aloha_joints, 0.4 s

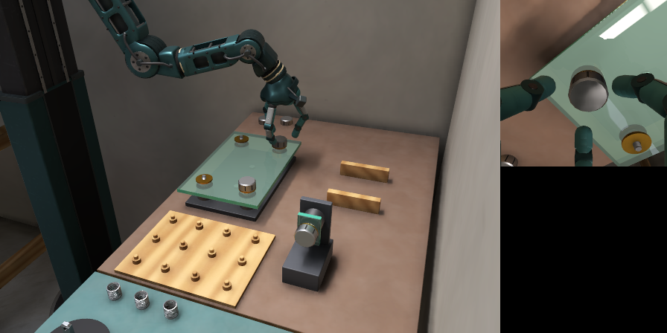R joints -10 19 85 7 -65 169, 549 96 93, 0 0 -100, -94 -35 0, 59, tips 0 -38 152, 33 19 152, -32 19 152. Torso joints 819. Base. Camera 862 -926 619, -32 80 -51, 94 35 -3
[-0.176, 0.336, 1.484, 0.127, -1.129, 2.951, 0.40, 0.000, -0.038, 0.152, 0.033, 0.019, 0.152, -0.032, 0.019, 0.152, 0.819, 0.000, 0.000, 0.000]

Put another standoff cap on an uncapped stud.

[-0.333, 0.294, 1.557, 0.149, -1.172, 2.917, 0.42, 0.000, -0.038, 0.152, 0.034, 0.020, 0.152, -0.034, 0.019, 0.152, 0.819, 0.000, 0.000, 0.000]
